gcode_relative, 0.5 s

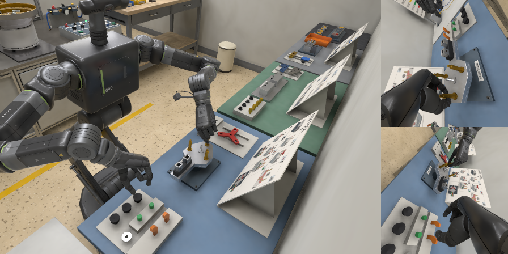R 490 -276 996, 41 -11 -91, 26 96 0, 22, tips 15 21 124, 15 73 125, 6 44 74, -10 41 66, -21 39 60. L 511 73 960, 36 17 -92, -47 88 -2, 2, tips 15 -34 125, 16 -58 126, 7 -45 63, -10 -42 56, -22 -42 51. Base. Camera 847 -593 1613, -42 66 -63, 81 58 7

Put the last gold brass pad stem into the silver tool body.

T1 G91 G1 X0.0 Y0.0 Z0.0 A0.0 B0.0 C0.0 S22.8
T2 G91 G1 X0.6 Y8.4 Z28.1 A0.0 B0.3 C-1.2 S11.9
T2 M100 (thumb) -0.3 9.4 0.3
T2 M100 (index) -1.0 -9.9 0.3
T2 M100 (middle) 0.0 1.0 2.6
T2 M100 (ring) 0.1 -0.1 2.2
T2 M100 (little) -0.5 1.0 2.7
